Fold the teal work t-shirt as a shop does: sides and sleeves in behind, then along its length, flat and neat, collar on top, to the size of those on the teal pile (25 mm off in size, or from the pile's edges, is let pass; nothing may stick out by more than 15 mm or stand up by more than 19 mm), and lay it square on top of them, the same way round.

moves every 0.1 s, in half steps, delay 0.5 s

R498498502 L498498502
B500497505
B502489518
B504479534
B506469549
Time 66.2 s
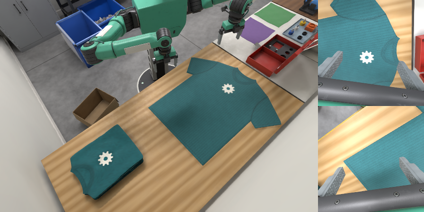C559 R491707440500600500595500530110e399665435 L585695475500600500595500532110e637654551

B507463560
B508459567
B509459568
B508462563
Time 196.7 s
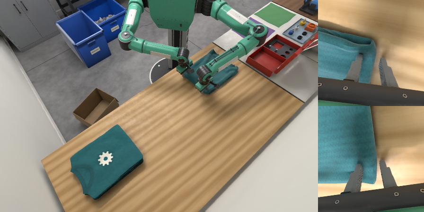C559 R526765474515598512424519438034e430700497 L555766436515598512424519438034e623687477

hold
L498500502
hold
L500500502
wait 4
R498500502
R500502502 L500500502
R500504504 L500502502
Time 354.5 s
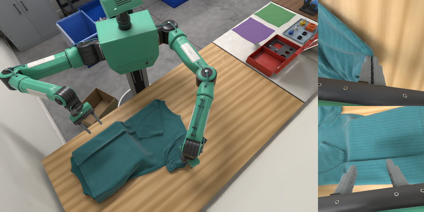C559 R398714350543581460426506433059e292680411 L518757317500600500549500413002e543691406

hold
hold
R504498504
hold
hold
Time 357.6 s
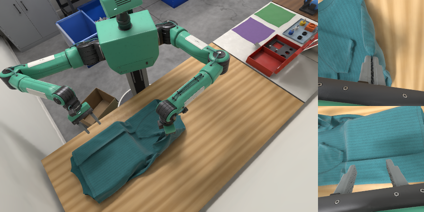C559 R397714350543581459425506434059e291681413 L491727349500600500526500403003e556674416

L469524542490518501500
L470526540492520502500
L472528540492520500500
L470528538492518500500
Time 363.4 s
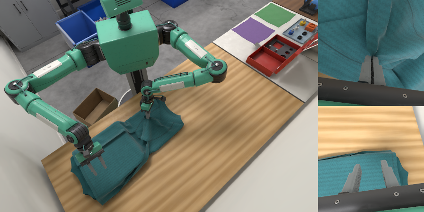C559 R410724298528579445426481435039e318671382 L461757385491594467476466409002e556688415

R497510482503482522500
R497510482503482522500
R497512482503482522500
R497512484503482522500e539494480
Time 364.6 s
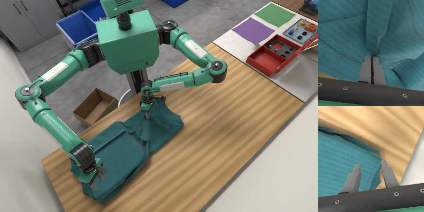C559 R408733285507592461475464410039e337668372 L461757385491594467476466409002e556688414

R503512486507478514500
R503512488509478515500
R503512488509476515500
R503514488509476515500
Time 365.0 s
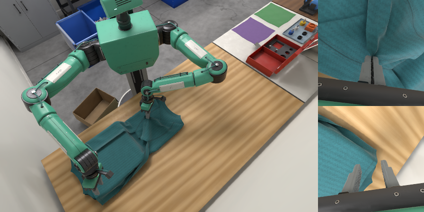C559 R408736281497594465495465407039e345668368 L461757385491594467476466409002e556688414

R503512488509476515500
R503514488507476514500
R503514488507476514500
R503514488509478515500
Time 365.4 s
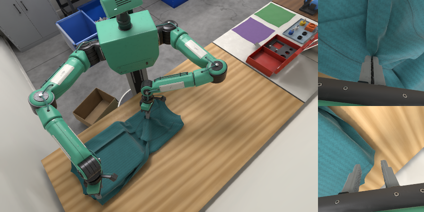C559 R408739278492595470514471405039e352670366 L461757385491594467476466409002e556688414

R503514488509478515500
R505514490507476514500
R505514490507476514500
R502512492507480512500
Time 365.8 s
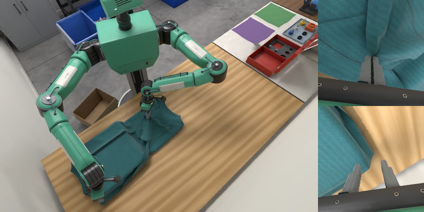C559 R408743275487596474534480408039e359673363 L461757385491594467476466409002e556688414

R504510494507482510500
R502508496506486508500
R500504498504490506500
hold
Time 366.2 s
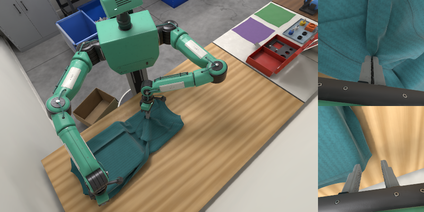C559 R409747272481596478552490415039e368677361 L461757385491594467476466409002e556688414

hold
hold
hold
R510494509
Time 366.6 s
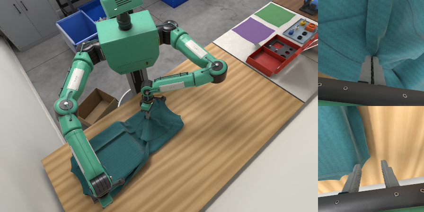C559 R409750270477595481562499422039e375681361 L461757385491594467476466409002e556688414

R517488517502500498500
R528480528504500496500
R536474536504500494500
R544472543504500492500
R549474549506500492500
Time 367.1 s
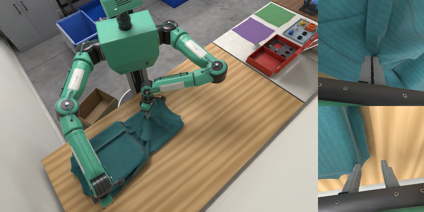C559 R409750270477595481563500422039e376681360 L461757385491594467476466409002e556688414

R553476551506500492500
R553482551508500492500
R553486551509500490500e512488501
R553490553509500490500e510492501
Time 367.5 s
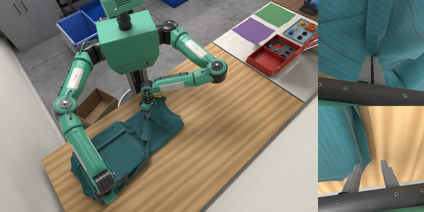C559 R415746274479596483563500422039e375678361 L461757385491594467476466409002e556688414

R553492557507500490500e504496500
R551496557507500490500
R551496557509500490500
R551496557509500490500
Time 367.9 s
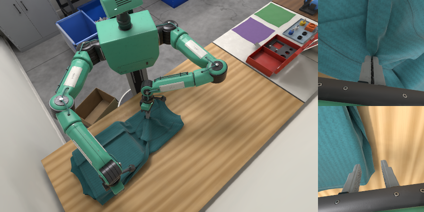C559 R426742284485598488563500422039e374674361 L461757385491594467476466409002e556688414

R545496553507500490500
R537496546506500492500
R528496538506500494500
R520498527504500496500
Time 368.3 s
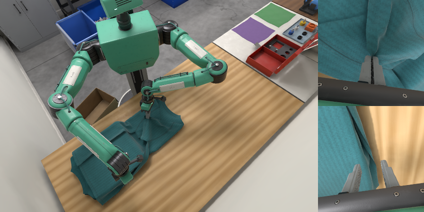C559 R437740296492599492563500422039e373672362 L461757385491594467476466409002e556688414

R511500515
hold
hold
hold
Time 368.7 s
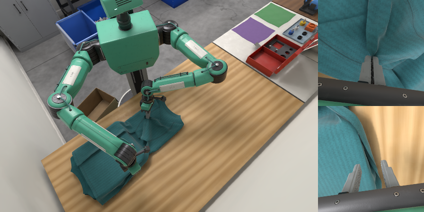C559 R447740306498600498563500422039e373671362 L461757385491594467476466409002e556688414

hold
hold
R498498502
hold
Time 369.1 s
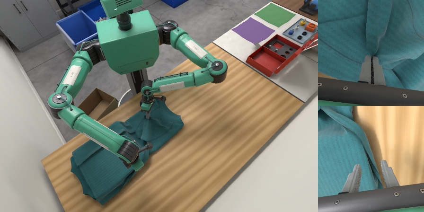C559 R450740310500600500563500422039e374672362 L461757385491594467476466409002e556688414

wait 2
R494498496502500500492
R489500489504498502500
R483504481504496504500
R479508477506494506500
R477512475508492508500
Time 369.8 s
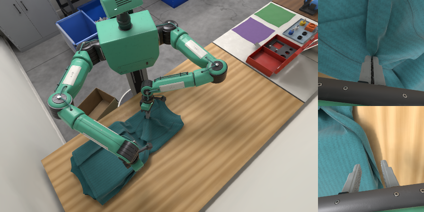C559 R450740310500600500563500422039e373672362 L461757385491594467476466409002e556688414

R478516473509492511500
R478520473509492511500
R481524477510492509500
R487524481506494506500
